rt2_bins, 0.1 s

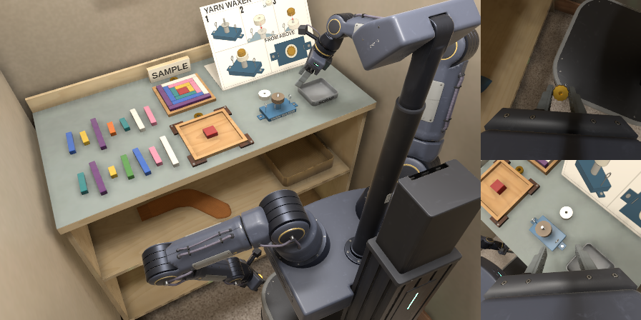R 500 -73 972, 30 37 -88, 78 -62 0, 56. L 173 232 387, 14 -47 -87, -95 -31 1, 30. Camera -449 482 1742, 65 -22 -73, -37 -93 -5

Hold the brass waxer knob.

0 128 128 128 128 128 128 124 126 144 133 129 131 143 208
